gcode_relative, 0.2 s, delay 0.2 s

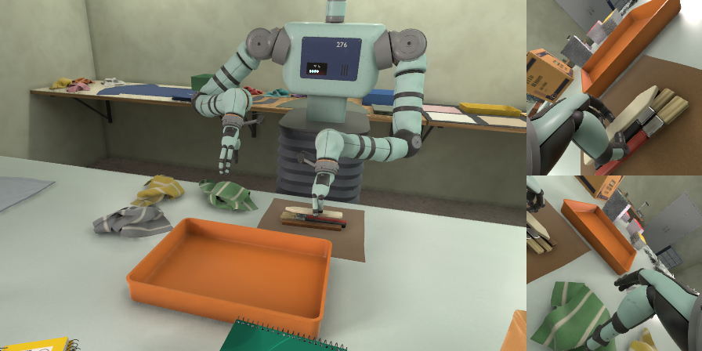R 373 -241 117, 0 -1 -100, 100 0 0, 81, tips 13 -10 103, 18 89 104, 3 90 105. L 438 27 31, 0 0 -100, -100 -3 0, 10, tips 14 -23 91, 15 -54 91, 6 -37 54. Base. Camera 1283 77 470, -90 -22 -37, -25 97 3

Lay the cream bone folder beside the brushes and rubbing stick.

T2 G91 G1 X-0.1 Y-0.7 Z-5.4 A0.0 B0.0 C0.0 S0.0
